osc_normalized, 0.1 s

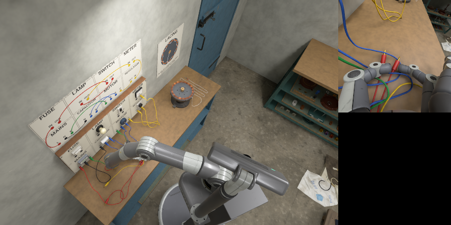R 533 303 835, 37 -70 -61, -82 -55 14, 15, tips 0 -20 157, 30 125 157, 0 19 160, -30 125 157. Base. Camera -119 443 2381, 47 -26 -85, -38 -92 7

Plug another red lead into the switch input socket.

[-0.002, -0.001, -0.004, 0.000, 0.000, 0.000, 0.79, 0.000, 0.003, 0.007, 0.000, 0.000, 0.000, 0.000, 0.000, 0.000, 0.000, 0.000, 0.000, 0.000, 0.000, 0.000]
